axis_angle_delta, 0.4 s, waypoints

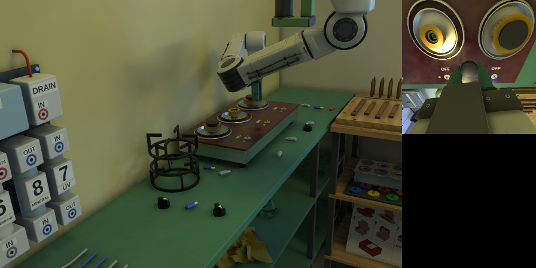R 733 -289 165, 0 -1 -100, 18 -98 1, 38. Base. Camera 54 1236 658, 50 -79 -37, -86 -52 -6

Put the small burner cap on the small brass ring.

position: 5.8 7.3 -0.5; rotation: 0.04 -0.02 -1.00 10.2; gripper: 2.9
base: 0.0 0.0 0.0
